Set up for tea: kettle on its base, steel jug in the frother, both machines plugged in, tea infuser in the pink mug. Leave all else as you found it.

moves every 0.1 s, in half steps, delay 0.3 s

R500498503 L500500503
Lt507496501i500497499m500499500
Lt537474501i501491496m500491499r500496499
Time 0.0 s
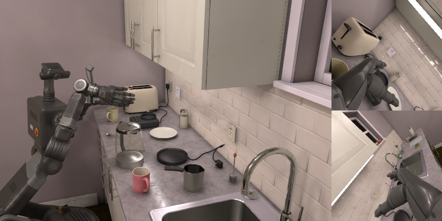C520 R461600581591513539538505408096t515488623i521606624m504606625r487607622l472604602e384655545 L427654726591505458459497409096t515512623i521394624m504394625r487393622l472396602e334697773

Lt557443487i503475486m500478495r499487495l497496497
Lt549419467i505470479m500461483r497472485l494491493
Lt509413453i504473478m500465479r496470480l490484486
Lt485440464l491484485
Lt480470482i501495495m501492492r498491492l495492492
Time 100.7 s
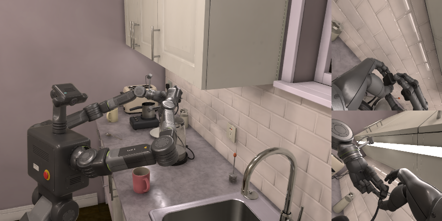C520 R518625642534548581497415552060t515509624i524584626m506584625r490541565l478540558e503641514 L519628647568499427431467436030t515476624i523431625m505431626r490457556l478458551e396652657

R486488488
R477478478
R466468466 L497494497
R455462448502504504500 L498494490500496500500
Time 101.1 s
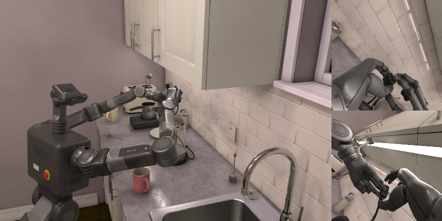C520 R518625642534548581497415552060t515509624i524584626m506584625r490540566l479539560e504642514 L519628647568499427431467436030t515476624i523431625m505431626r490457556l478458551e397652657

R449466430504508511500 L503494479502490501500
R449474419504510517500 L509492462503484503500
R451478416504510520500 L517488446505476504500e497442485
R456480425503510518500e483506449 L522488437505472504500e504430471
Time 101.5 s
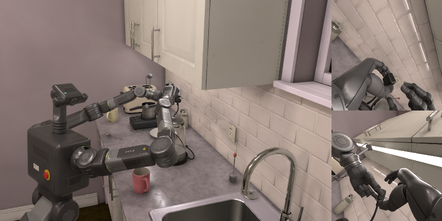C520 R512620635535548581498414552060t515509624i524584626m506584625r490540566l478539560e502640509 L519627646569499427431467436030t515476624i523431625m505431626r490457556l478458551e397651657

R463486439503508515500e484502457 L520488440503472503500e511430462
R470488455501506511500 L514490454502478501500e514450465
R478492470501504508500 L508494470500484503500
R487494484 L503496484
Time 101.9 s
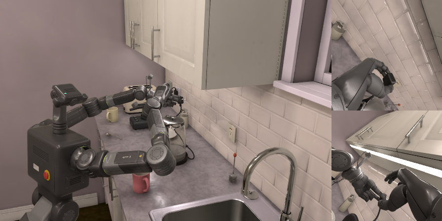C520 R503616619534550580513413548060t515509624i524584626m506584625r490540566l478539560e499642497 L523626637578503438442468425030t514476624i523431625m505431626r490457556l478458551e396642655

R492496493 L501496493499496502500
R496496499500500500500 L497496497
R496496499
hold
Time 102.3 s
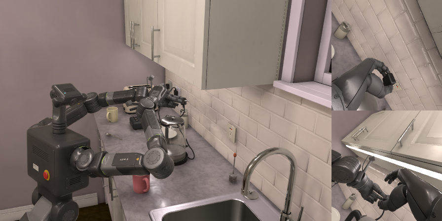C520 R499615612534551579519414547060t515509624i524584626m506584625r490540566l478539560e497642493 L526625631585505447451468419030t514476624i523432625m506431626r490457556l478458551e398634649

hold
hold
L495498503
L492498509 B499499498
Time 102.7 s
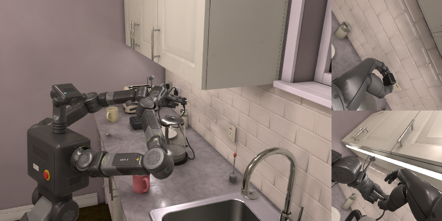C520 R499615612534551579520414547060t515509624i524584626m506584625r490540566l478539560e497643492 L527625630585505448452468418030t514476624i523432625m506431626r490457556l478458551e399634649

L487496515500498500500 B499497496
L485496521i498518494m500520491 B498495494
L482496527500496500500 B497493492
L477498536498496499500 B496492489
L471496543498494499500e473498525 B496490487
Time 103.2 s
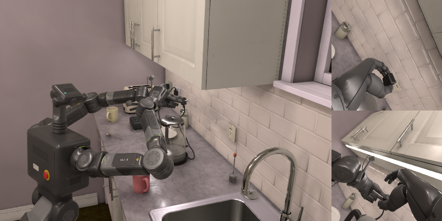C520 R500615611534551579520414547060t515509624i524584626m506584625r490540566l478539560e497643491 L526625631585505448452468419030t514476624i523432625m506431626r490457556l478458551e398634649

L467496551500494500500e472494526 B495489486
L467496556500494500500 B494488485
L463496561500494500500 B494487484
L459498563500492500500 B494486483
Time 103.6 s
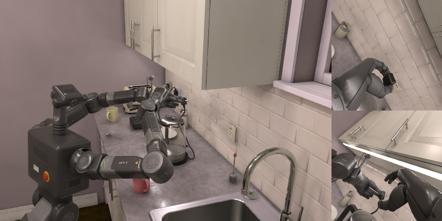C520 R502615605536551578521414546060t515509624i524584626m506584625r490540566l478539560e497643484 L527625630585505448452468419030t514476624i523432625m507431625r490457556l478458551e399635650

L457498571500492500500e460502534 B493486481
L460498571499492502500t507465487e460500531 B493485480
L456496573497492500500e458502533 B493485480
L456496573500492500500e458506533 B493484480
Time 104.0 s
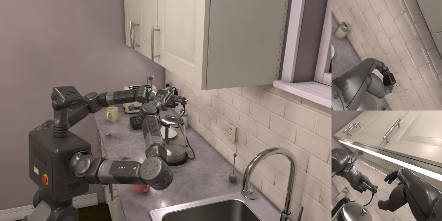C520 R507615594540551577523414545060t515509624i524584626m506584625r490540566l478539560e496643474 L526625631585505448452468418030t514476624i523432625m507431625r490457556l478458551e399635650

L457498574500492500500e457506532 B493485480
L456496573500492500500e458504530 B493485480
L458498570500492500500e461504527 B493485481
L458498570500492500500e462506526 B493485482
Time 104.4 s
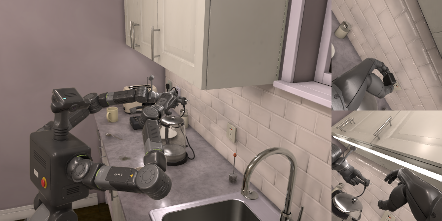C520 R512615578544551574526414544060t515509624i524584626m506584625r490540566l478539560e494643460 L527625631585505448452468419030t515477624i523432625m507432625r490457556l478458551e399636650

L462498565500492500500e465506522 B494486483
L465496559498492499500e466504521 B494487483
L467496556498494499500 B494488484
L470496550500494500500 B495490486
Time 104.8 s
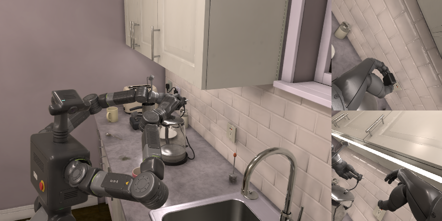C520 R516615565548551571528414542060t515509624i524584626m506584625r490540566l478539560e492643447 L526625631585505448452468418030t515477624i523432625m507432625r490457556l478458551e399636648

L472496542 B496491489
L476498537499496502500 B497492490
L481498531 B497494492
L487496521500498500500 B498496494
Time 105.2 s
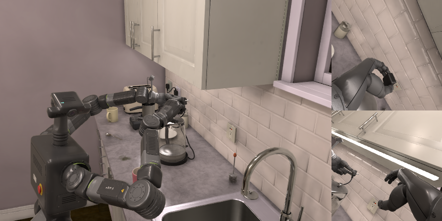C520 R519615554551551569530414541060t515509624i524584626m506584625r490540566l478539560e489643437 L527625630585504448452468419030t515477624i523432625m507432625r490457556l478458551e399638646

L488496516 B499497496
L492498509498498499500
L493498505 B499499499
L489498509500498500500 B499498498
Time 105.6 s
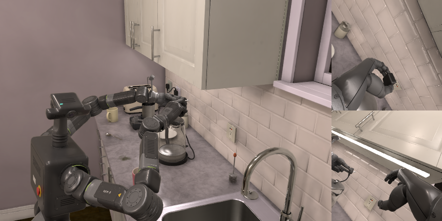C520 R520615547553551568531414540060t515509624i524584626m506584625r490540566l478539560e487643432 L527625630585505447452468419030t515477624i523432625m507432625r490457556l478458551e399639645

L483496517500498500500 B499496495
L478494523500496500500 B499494493
L475498532e480500511 B499492491
L473496537500496500500e471498509 B499490489
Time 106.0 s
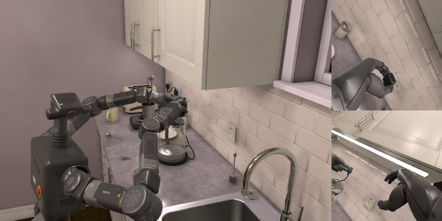C520 R520615546554551567531414540060t515509624i524584626m506584625r490540566l478539560e487643431 L526625631585505448452468419030t515477624i523432625m507432625r490457556l478458551e399639645

L466496545500494500500 B499489487
L463498550500494500500 B498488486
L457498556500494500500 B498487485
L455498561499492502500 B497486483
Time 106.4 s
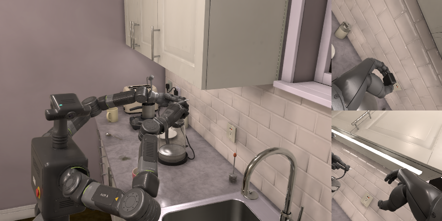C520 R522615539555551566532414539060t515509624i524584626m506584625r490540566l478539560e486643425 L526625631585505448452468419030t515477624i523432625m507432625r490457556l478458551e399639644

L454496563500492500500e456506515 B497485482
L452496565500492500500e454506516 B497484481
L448496566500492500500e453510518 B498483481
L450500570499492502500i499517495m498520491e452514516 B497483480
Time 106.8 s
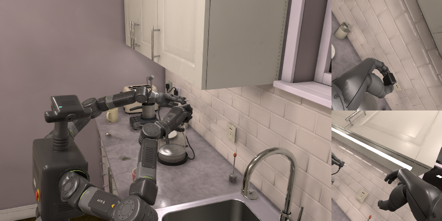C520 R525615528558551564534414538060t515509624i524584626m506584625r490540566l478539560e484643416 L526625631585505448452468418030t515477624i523432625m507432625r490457556l478458551e399641642

L450498570500492500500e453510515 B497483481
L447498571500492500500e456510515 B497483480
L447496568500492500500e454512513 B498483481
L452496565500492500500e458512512 B497484481
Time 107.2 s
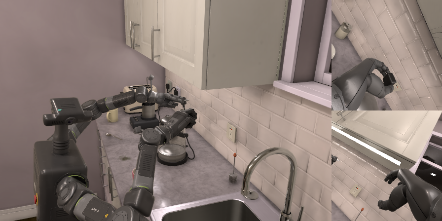C520 R528615516561551561536414536060t515509624i524584626m506584625r490540566l478539560e481643404 L526625631585505448452468418030t515477624i523432625m507432625r490457556l478458551e400643639

L455498564500492500500e460510510 B497485482
L456498560498492499500 B497486483
L456496557498492499500 B498487485
L461498551499494502500 B498488486
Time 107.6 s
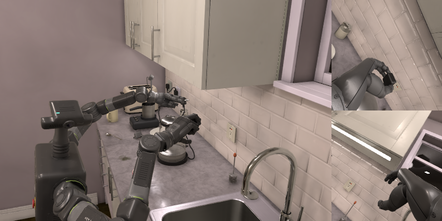C520 R530615501564551557538414534060t515509624i524584626m506584625r490540566l478539560e477643393 L526625631585505448452468418030t515477624i524432625m505432625r490457556l478458551e400645634

L468498544499496502500 B499489487
L472498539500496500500 B499490489
L475496532500496500500 B499492491
L479496524500496500500 B499494493
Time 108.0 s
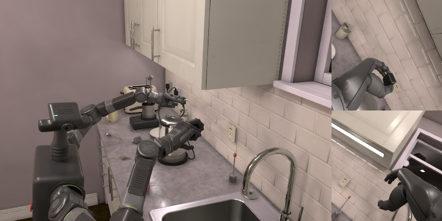C520 R531615488567551554539414532060t515509624i524584626m506584625r490540566l478539560e473643383 L526625631586504448452468418030t515477624i524432625m504432625r490457556l478458551e401647631

L484496518 B499496495
L490498512 B499498497
L496498502
L496498502 B500499498
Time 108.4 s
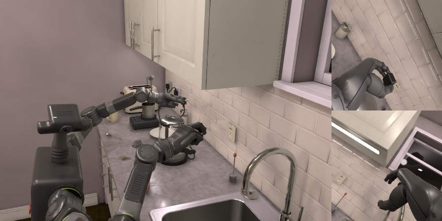C520 R532615481569551552540414531060t515509624i524584626m506584625r490540566l478539560e471643378 L526625631585505448452468418030t515477624i524432625m504432625r490457556l478458551e402648628

L491496508 B501497497
L483496517500498500500 B501495494
L476496522500496500500 B501493492
L471496528500496500500 B501491490
